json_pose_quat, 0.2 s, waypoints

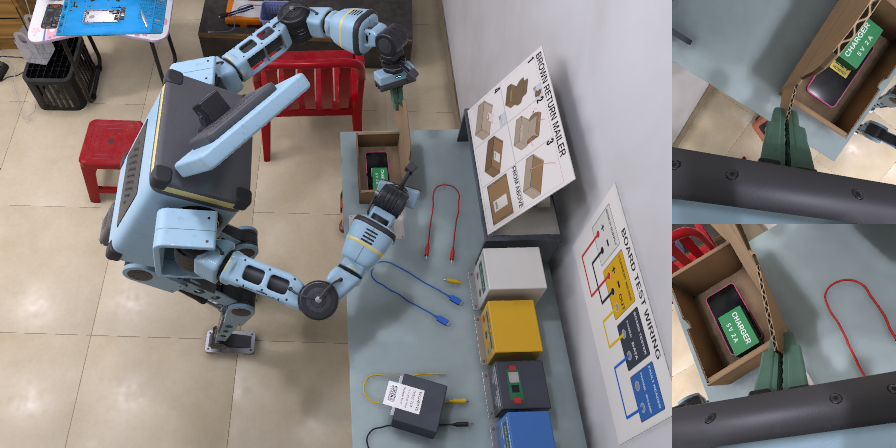R 616 -19 126, 26 65 -72, 93 -36 1, 2. L 618 249 164, 13 -32 -94, -93 -36 -1, 2. Base. Camera 402 -1023 1679, 1 50 -87, 100 -3 0
{"right": {"position": [0.616, -0.019, 0.126], "rotation": [0.210, -0.764, -0.525, -0.312], "gripper": 0.002}, "left": {"position": [0.618, 0.249, 0.164], "rotation": [0.096, 0.810, -0.559, 0.148], "gripper": 0.002}, "base": [0.000, 0.000, 0.000]}

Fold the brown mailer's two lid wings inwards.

{"right": {"position": [0.610, -0.015, 0.126], "rotation": [0.182, -0.808, -0.456, -0.325], "gripper": 0.000}, "left": {"position": [0.613, 0.246, 0.163], "rotation": [0.083, 0.854, -0.490, 0.155], "gripper": 0.000}}
